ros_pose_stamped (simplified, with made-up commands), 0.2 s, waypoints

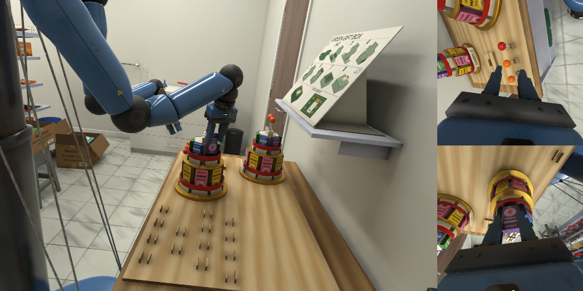R 507 56 239, -8 26 -96, -95 -32 -1, 35. L 385 408 151, 46 -35 -81, -59 56 -58, 36. Base. Camera 339 -821 523, 20 92 -33, 98 -17 11
right_pose: {position: {x: 0.5071, y: 0.0562, z: 0.2389}, orientation: {x: -0.804, y: 0.579, z: 0.109, w: 0.082}}
right_gripper: {position: 0.0348}
left_pose: {position: {x: 0.3845, y: 0.4079, z: 0.1515}, orientation: {x: -0.386, y: 0.871, z: -0.267, w: 0.147}}
left_gripper: {position: 0.0357}
base: {forward: 0.0000, left: 0.0000, turn_left: 0.000}

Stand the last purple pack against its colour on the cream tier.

right_pose: {position: {x: 0.5066, y: 0.0572, z: 0.2257}, orientation: {x: -0.804, y: 0.580, z: 0.110, w: 0.078}}
right_gripper: {position: 0.0322}
left_pose: {position: {x: 0.3844, y: 0.4076, z: 0.1517}, orientation: {x: -0.386, y: 0.871, z: -0.267, w: 0.148}}
base: {forward: -0.0001, left: 0.0001, turn_left: 0.000}
